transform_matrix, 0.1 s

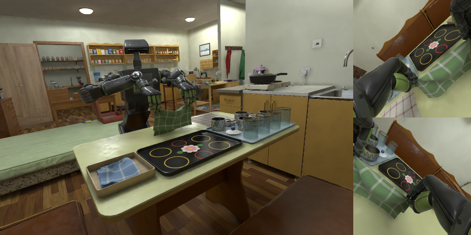R 574 -101 146, 23 4 -97, 95 22 23, 0, tips 16 34 123, 22 47 125, 5 45 124, -13 47 122, -28 49 110. L 557 97 147, 22 -1 -98, -97 6 -22, 0, tips 16 -36 126, 23 -49 125, 5 -50 127, -12 -47 121, -28 -49 109. Base. Camera 1466 -481 328, -85 47 -23, 49 87 -7
right matrix: -0.219 0.949 0.228 0.574 0.976 0.217 0.037 -0.101 -0.014 0.230 -0.973 0.146; gripper: 0.000; thumb: 0.016 0.034 0.123; index: 0.022 0.047 0.125; middle: 0.005 0.045 0.124; ring: -0.013 0.047 0.122; little: -0.028 0.049 0.110
left matrix: -0.065 -0.974 0.219 0.557 -0.998 0.065 -0.008 0.097 -0.006 -0.219 -0.976 0.147; gripper: 0.000; thumb: 0.016 -0.036 0.126; index: 0.023 -0.049 0.125; middle: 0.005 -0.050 0.127; ring: -0.012 -0.047 0.121; little: -0.028 -0.049 0.109
base: 0.000 0.000 0.000

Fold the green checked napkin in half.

right matrix: -0.219 0.939 0.266 0.606 0.976 0.213 0.051 -0.108 -0.009 0.271 -0.963 0.153; thumb: 0.017 0.047 0.119; index: 0.020 0.037 0.120; middle: 0.005 0.043 0.123; ring: -0.013 0.048 0.122
left matrix: -0.064 -0.962 0.264 0.588 -0.998 0.064 -0.010 0.090 -0.007 -0.264 -0.965 0.154; thumb: 0.017 -0.058 0.117; index: 0.020 -0.038 0.121; middle: 0.005 -0.042 0.123; ring: -0.012 -0.047 0.122; little: -0.027 -0.050 0.109
